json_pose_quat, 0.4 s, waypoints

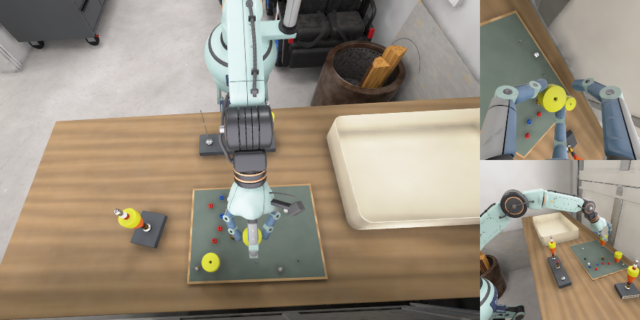R 762 -12 161, 59 -1 -81, 39 -88 29, 47, tips 0 -32 147, 26 15 146, -28 17 146. Base. Camera 842 -24 689, -46 -1 -89, 5 100 -4
{"arm": {"position": [0.762, -0.012, 0.161], "rotation": [0.081, 0.921, 0.236, 0.298], "gripper": 0.047, "thumb": [0.000, -0.032, 0.147], "index": [0.026, 0.015, 0.146], "middle": [-0.028, 0.017, 0.146]}, "base": [0.000, 0.000, 0.000]}

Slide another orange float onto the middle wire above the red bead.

{"arm": {"position": [0.630, -0.034, 0.221], "rotation": [0.080, 0.932, 0.226, 0.271], "gripper": 0.044, "thumb": [0.000, -0.031, 0.146], "index": [0.027, 0.015, 0.146], "middle": [-0.026, 0.014, 0.145]}}
